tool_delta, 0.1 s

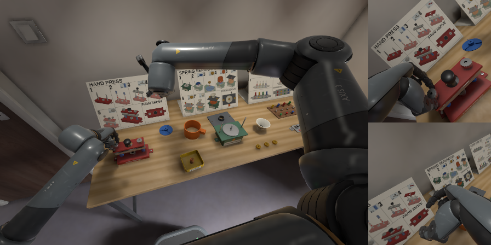R -128 339 495, -63 71 32, 61 19 77, 27, tips 17 17 123, 26 76 125, 6 44 75, -13 40 66. L -328 534 357, 0 100 1, 12 1 -99, 10, tips 17 -28 124, 25 -63 125, 6 -45 64, -14 -43 56. Base. Head -14 47. Camera 655, 0 73 68, 100 0 0

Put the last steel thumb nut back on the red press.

R500501500500500500499t500500500i500500500m500500500r500500500 L502500502500500540490t504484496i498517494m500500500r500500500 B500500500 E501500
